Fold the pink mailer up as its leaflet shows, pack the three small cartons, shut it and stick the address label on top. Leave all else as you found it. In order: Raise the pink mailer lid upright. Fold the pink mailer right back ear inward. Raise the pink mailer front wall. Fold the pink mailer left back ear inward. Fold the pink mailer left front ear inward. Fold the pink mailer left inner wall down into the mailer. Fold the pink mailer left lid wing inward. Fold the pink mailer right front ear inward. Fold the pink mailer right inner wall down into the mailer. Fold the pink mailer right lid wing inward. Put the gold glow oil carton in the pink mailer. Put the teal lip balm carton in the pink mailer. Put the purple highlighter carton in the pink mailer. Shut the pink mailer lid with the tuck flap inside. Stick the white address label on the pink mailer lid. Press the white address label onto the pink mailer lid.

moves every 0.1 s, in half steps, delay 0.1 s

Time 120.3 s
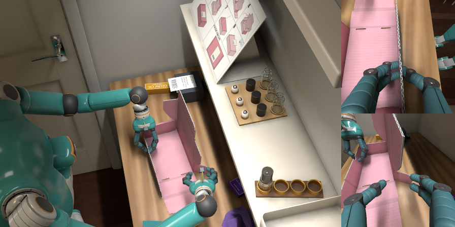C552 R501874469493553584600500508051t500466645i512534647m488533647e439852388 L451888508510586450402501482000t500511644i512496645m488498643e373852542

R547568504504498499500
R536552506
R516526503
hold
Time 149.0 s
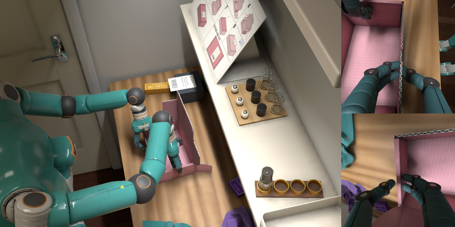C552 R480881482519595473473531591014t500486645i512518647m488516647e454817424 L452888508515586452404501472000t500511643i512497645m488497643e370854541

Rt500505500
Rt500505500
Rt500503500i500499500
Rt500508496i500492498m500492498
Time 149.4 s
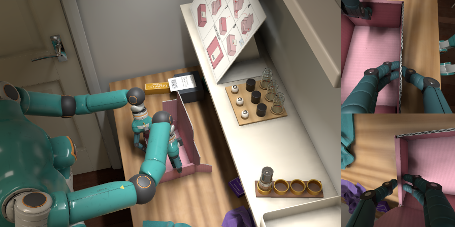C552 R480881481519594473473531591009t500492646i512519647m488517646e455817424 L452888508515586452404501472000t500511643i512497645m488497643e370854541

Rt500517490i500485494m500485494
Rt500523486i500480492m500480492
Ri500482492
Ri500482493m500481492
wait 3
R503500499509500503500
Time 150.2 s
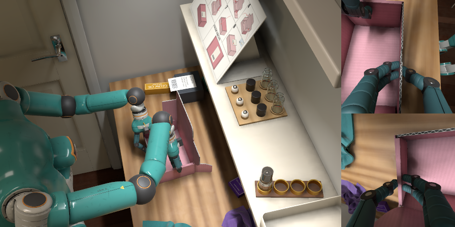C552 R480881482519595474473531591005t500493645i512516646m488515646e455817424 L452888508515586452404501472000t500511643i512497645m488497643e370854541

R503500497519500507500
R503500497523500508500
R503500499523500508500
R503500499523500506500
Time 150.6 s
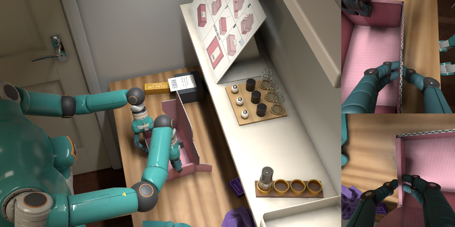C552 R480881481516598485472519594004t500494644i512516646m488515646e457818417 L452888508515586452404501472000t500511643i512497645m488497643e370854541

R503500499523500506500
R504500499523500508500
R504500499523500508500
R504500499525500508500
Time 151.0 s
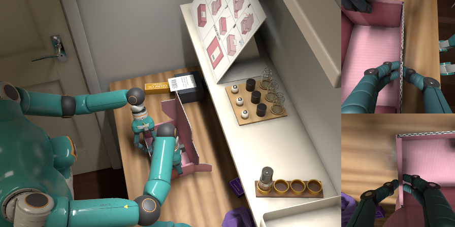C552 R480881481511599502471502596004t500495644i512516646m488516646e458821407 L451888508515586452404501472000t500511643i512497645m488497643e370854541

R503500499525500508500t500519489i500481492m500479491
R503500499523500506500
R504502501523500506500
R504502501525500508500
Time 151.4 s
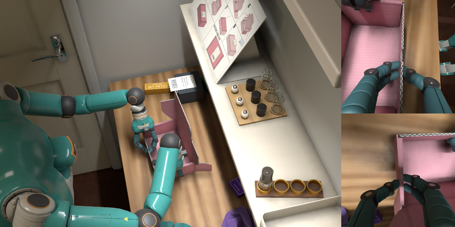C552 R480880480506598519472484595003t500496643i512516647m488516647e458825397 L451888508515586452404501472000t500511643i512497645m488497643e370854541

R503500499525500508500t500517490i500481491m500478489e493512458
R503500499525500508500
R502502501523500506500
R504502501515500505500t500516492m500476489
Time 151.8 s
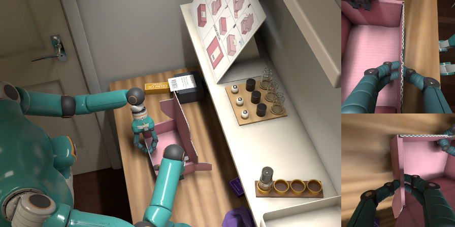C552 R480880480501594535473466590003t500497642i512516647m488517647e457828388 L451888508515586452404501472000t500511643i512497645m488497643e370854541

hold
Rt500514493i500480490
hold
hold
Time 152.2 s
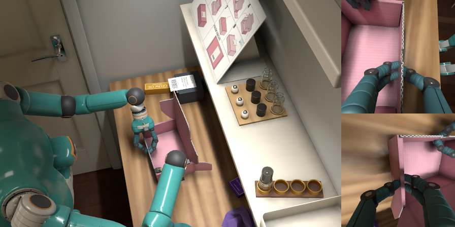C552 R480881480499591541474460588003t500497642i512516647m488517647e456829386 L451888508515586452404501472000t500511643i512497645m488497643e370854541

R501504503t500507497i500489496m500487495
R501508503t500500501i500501500m500500501
Rt500498500i500502500m500501500
Rt500497500i500502499m500502499
Rt500496500i500503500m500503499
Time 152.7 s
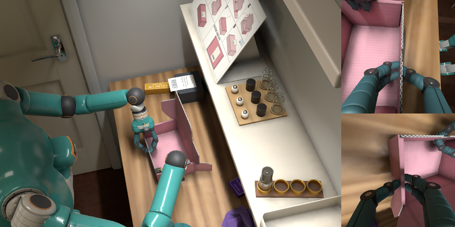C552 R481881480499591542474460588006t500495643i512519648m488519648e456829386 L452888508515586452404501472000t500511643i512497645m488497643e370854541

Rt500491501i500504500m500504499
Rt500487502i500501499m500502499
Ri500498499m500498499
Rt500494502m500497500
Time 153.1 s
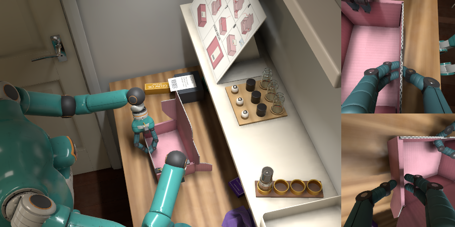C552 R480881480499591542474459588018t500486644i512521647m488522647e455830386 L452888508515586452404501472000t500511643i512497645m488497643e370854541

R504502501496500499500
R504500508478500490500
R506496513460500482500
R507494515450502479500
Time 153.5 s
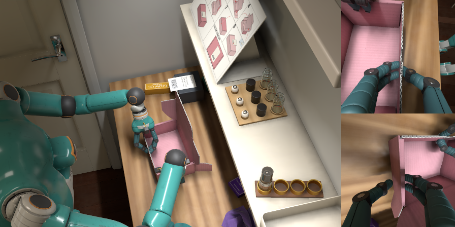C552 R480882481501593536473466590022t500480645i512519646m488520647e456828389 L452888508515586452404501472000t500511643i512497645m488497643e370854541

R507496515448502478500
R508498513446502477500
R509500511447500475500
R509504511447498475500
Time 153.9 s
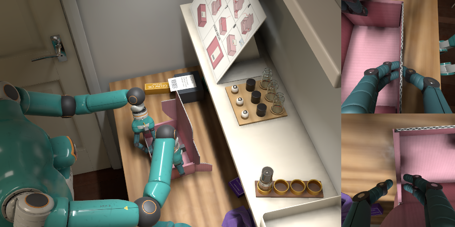C552 R482881482517598499471506596022t500480645i512519646m488519647e458820409 L452888508515586452404501472000t500511643i512497645m488497643e370854541

R509506511448498478500
R506506513448498478500
R507506511452498479500t500504500i500497500m500495500
R504504508469498487500t500505500i500496500
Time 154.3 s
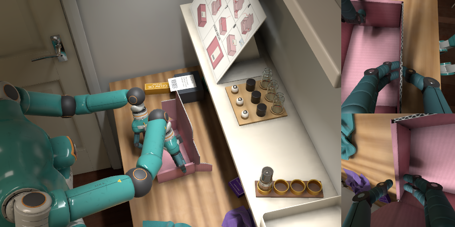C552 R484881484534587464474546585022t500480645i512519646m488519647e450816433 L452888508515586452404501472000t500511643i512497645m488497643e370854541

Rt500505500i500499500m500494500
Rt500505500i500501500m500494500
Rt500500499i500501500m500494500
Rt500505498i500495499m500495498
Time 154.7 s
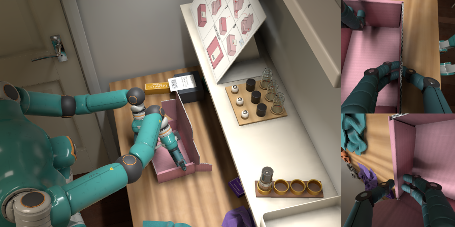C552 R484881484539579452476559577014t500485646i512519647m488515647e444816442 L452888508515586452404501472000t500511643i512497645m488497643e370854541

Rt500514494i500487496m500487494
Rt500523489i500481493m500481491
Rt500524487i500481492m500480490
Ri500480492m500479490
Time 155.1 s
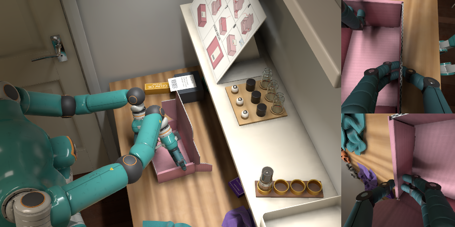C552 R484882484539579453476558578011t500487645i512517646m488513647e444816442 L452888508515586452404501472000t500511643i512497645m488497643e370854541

hold
Rt500523488
hold
hold
R503502497506500502500
